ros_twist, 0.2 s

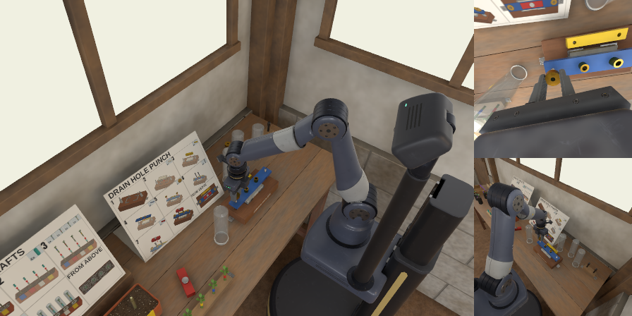R 453 174 125, 0 0 -100, 14 -99 0, 27. Base. Camera -73 888 1267, 41 -55 -73, -79 -61 2

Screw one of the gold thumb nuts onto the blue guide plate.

twist: {linear: {x: 0.004, y: 0.001, z: -0.057}, angular: {x: 0.00, y: 0.00, z: 0.00}}
gripper: {position: 0.000}
cmd_vel: {linear: {x: 0.000, y: 0.000}, angular: {z: 0.00}}
